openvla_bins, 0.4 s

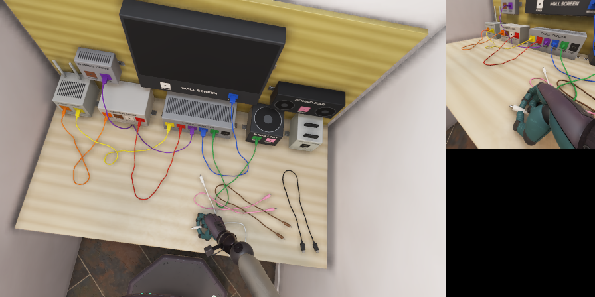R -98 302 1120, -62 33 71, -17 -94 29, 0, tips 18 37 105, 19 57 107, 7 43 71, -10 40 63, -21 39 56. Base. Camera 1158, 11 -31 -94

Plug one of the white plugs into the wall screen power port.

128 128 128 128 128 128 0 128 129 128 128 126 128 128 128 126 128 128 126 128 129 126 128 128 128
